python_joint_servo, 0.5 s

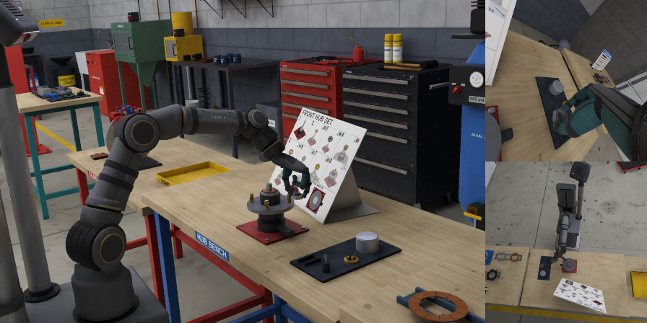R joints -25 27 -24 77 -25 59 68, 583 -10 151, 0 -1 -100, 61 -79 1, 12, tips 13 22 104, 13 57 105, 5 38 53. Torso joints 449. Base. Camera -144 -1150 639, 43 86 -28, 88 -47 -7
arm.servo_j([-0.443, 0.464, -0.411, 1.353, -0.428, 1.033, 1.178])
arm.gripper.move(0.012)
arm.move_thumb(0.013, 0.022, 0.104)
arm.move_index(0.013, 0.057, 0.105)
arm.move_middle(0.005, 0.038, 0.053)
torso.move(0.449)
base.move(0.000, 0.000, 0.000)

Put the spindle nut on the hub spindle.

arm.servo_j([-0.538, 0.429, -0.283, 1.280, -0.415, 1.028, 0.984])
arm.gripper.move(0.000)
arm.move_thumb(0.013, 0.032, 0.102)
arm.move_index(0.014, 0.047, 0.102)
arm.move_middle(0.005, 0.038, 0.052)
